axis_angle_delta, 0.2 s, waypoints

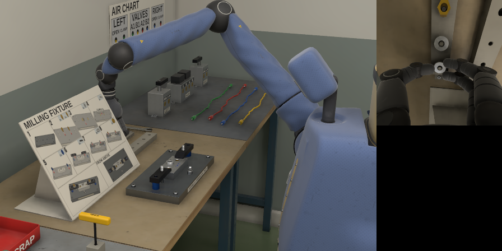R 808 -91 23, 4 -1 -100, -99 14 -4, 16, tips 0 -21 158, 15 17 160, -15 17 160. Base. Camera 134 1724 766, 19 -92 -33, -98 -21 2

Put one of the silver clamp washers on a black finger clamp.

position: 0.0 0.0 -0.1; gripper: 1.2; thumb: 0.0 0.2 -0.1; index: 0.0 -0.2 0.0; middle: 0.0 -0.1 0.0
base: 0.0 0.0 0.0
